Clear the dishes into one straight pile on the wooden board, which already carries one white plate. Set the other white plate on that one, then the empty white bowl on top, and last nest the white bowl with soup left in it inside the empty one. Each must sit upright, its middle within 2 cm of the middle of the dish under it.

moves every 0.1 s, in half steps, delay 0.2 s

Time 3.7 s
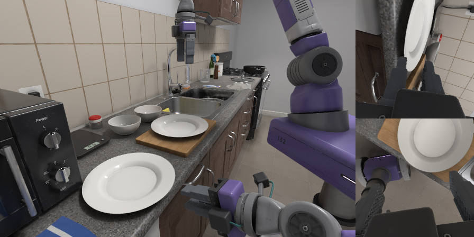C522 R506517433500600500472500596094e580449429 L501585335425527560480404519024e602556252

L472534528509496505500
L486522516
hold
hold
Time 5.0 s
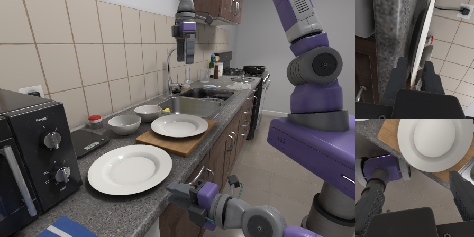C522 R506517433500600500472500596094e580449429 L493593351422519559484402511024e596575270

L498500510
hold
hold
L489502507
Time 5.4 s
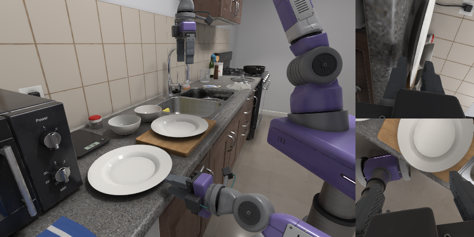C522 R506517433500600500472500596094e580449429 L492593356422519559484402511024e595577273

L477502517e474494514
L467504526e461488520
L459506530e454484526
L459506530e455484528
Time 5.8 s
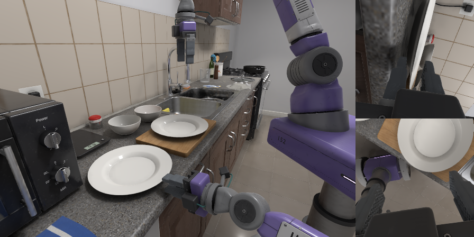C522 R506517433500600500472500596094e580449429 L488593359422519559484402511024e589575275

L464504527500498500476e461486526
L476502519e473492520
L485502512e485494512
hold
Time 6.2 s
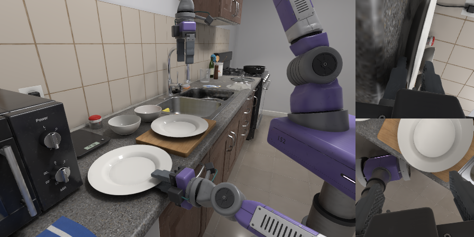C522 R506517433500600500472500596094e580449429 L480595365421519559484402511024e581572281

L497498501
hold
L500498500
hold
hold
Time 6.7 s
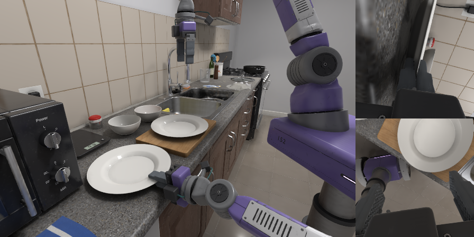C522 R506517433500600500472500596094e580449429 L479595366421519559484402512005e580572282

L500488500
L500476500
L500460500
L501448503
L501450503505502508500
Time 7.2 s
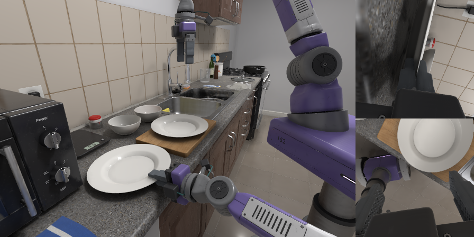C522 R506517433500600500472500596094e580449429 L479592365421522558482403513005e577567279

L500464500
L501480498
hold
hold
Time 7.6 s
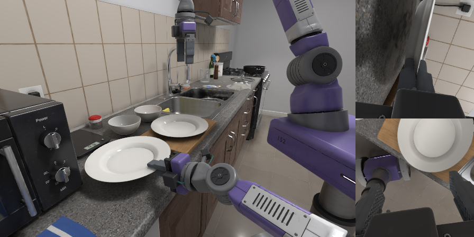C522 R506517433500600500472500596094e580449429 L479584366422521559483402512005e576563277

hold
L502496501504500506500
L501494503
L507490511
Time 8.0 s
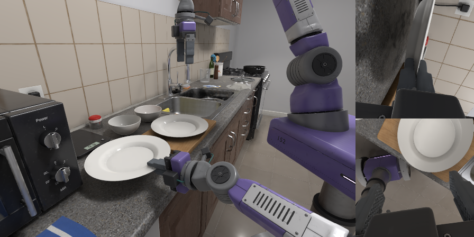C522 R506517433500600500472500596094e580449429 L479584366421520559484402512005e576564277

L514486525502502505500
L527482548503506503500
L537480567503508503500e479488516
L544480578503508503500e469478520
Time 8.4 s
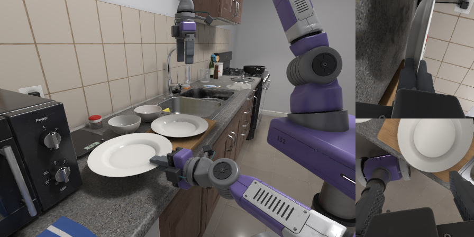C522 R506517433500600500472500596094e580449429 L482582371422520560484402512005e575564279

L545484581503508503500e469478527
L544486582503510503500
L544486582503510503500e462472539
L545490581501508503500e456458543
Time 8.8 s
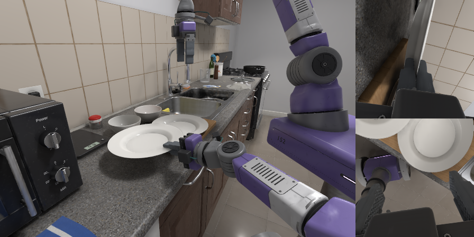C522 R506517433500600500472500596094e580448429 L493579391427521565484402514005e567557284

L545488581501508503500e468478552
L546492583503510503500e475488557
L545492581503510503500e476488559
L545492581503508503500e476482564
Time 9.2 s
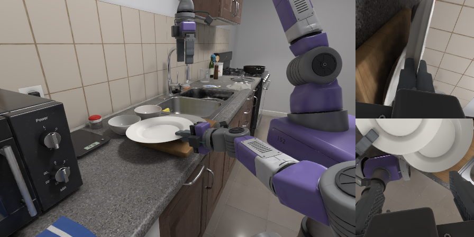C522 R506517433500600500472500596094e580449429 L503578410431522569484403516005e558548296

L543494580503506503500e481486568
L544494578503508503500e485484569
L540494570502508501500e490484562
L529492553503506503500e494484551
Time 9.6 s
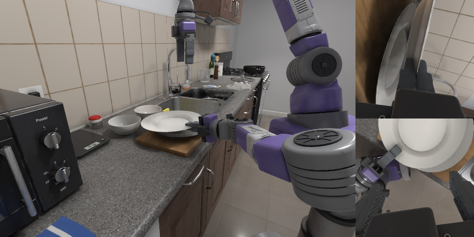C522 R506517433500600500472500596094e580449429 L511578425434524571484403517005e553542312

L520496533
L508496514
hold
hold
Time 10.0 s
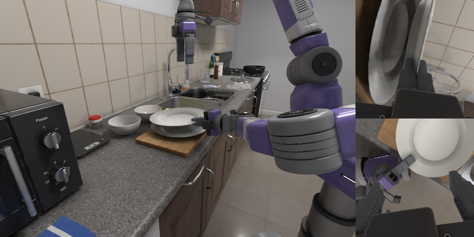C522 R506517433500600500472500596094e580448429 L516578434436524573484403518005e552539320

hold
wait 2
L500494500
L500492500
hold
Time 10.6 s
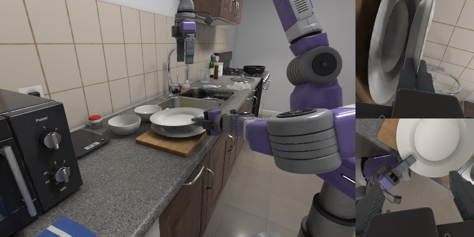C522 R506517433500600500472500596094e580448429 L516578434436524573484403518005e552539320

hold
hold
L503506499
L503516499
L503526499504500501500
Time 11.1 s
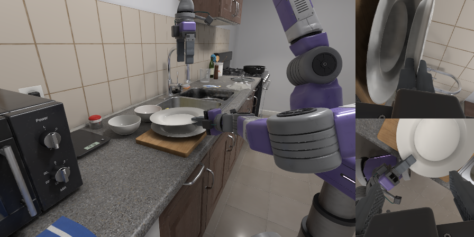C522 R506517433500600500472500596094e580448429 L516577434436524573485403518005e552540320

L503526499e501506509
L503520499e498494510
L500510500500500500510e500498506
L500504500500500500508e501504503
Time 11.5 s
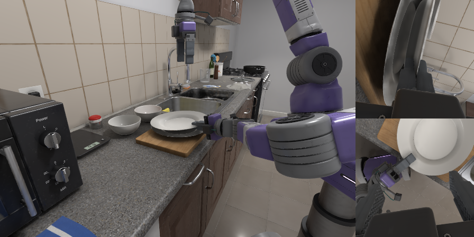C522 R506517433500600500472500596094e580449429 L516584434436524573484403518005e552540322

hold
hold
hold
hold
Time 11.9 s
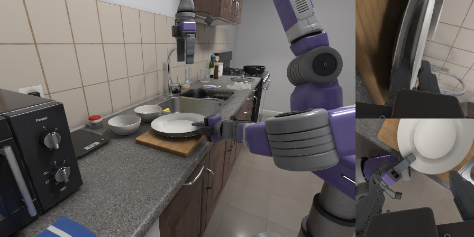C522 R506517433500600500472500596094e580449429 L517584434436525573484403519016e552540322

hold
hold
hold
R489512502502496501460 L505498493
R475526505503488503460 L512498485
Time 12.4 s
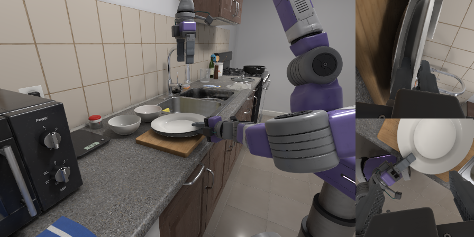C522 R506517433500600500472500596094e580449429 L517585434436524573484403518014e552541322

R456546509507480505460 L522496476
R441564510508474507460 L532494465
R431574513510470508463 L536488449
R427576513512468509500 L536480439500500500540
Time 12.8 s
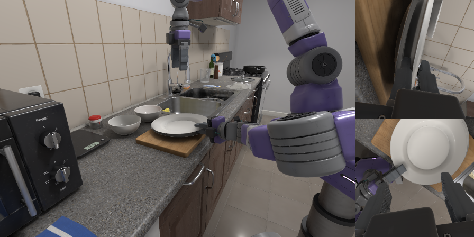C522 R497527435496600504459495591058e572452429 L521584428436524573484403518014e552540317

R425576513511466510500 L525470428500500500540
R425578513511466510500 L511460419500500500540
R427578513511466510500 L497454416500500500540
R425578513511466510500 L489454421500500500540
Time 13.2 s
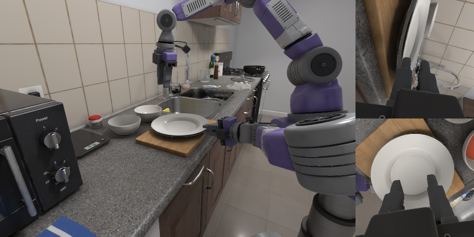C522 R481544438488599510438485577035e558461429 L526577413436524573484403518025e552534301

R427578513511466510500 L487462442500500500536
R427580513511468510500 L490476464
R431578513509472510500 L494490483
R440572512508476507500
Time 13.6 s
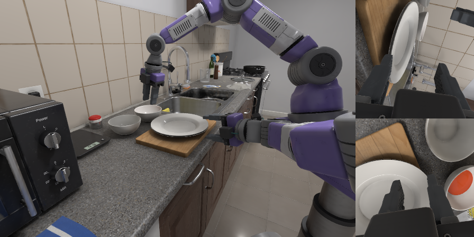C522 R465562441479597514422474557035e545475429 L524569399436524573484403518075e556525288

R456556509504484506500 L500500500
R473536505503494503500
R487516501501498503500
hold
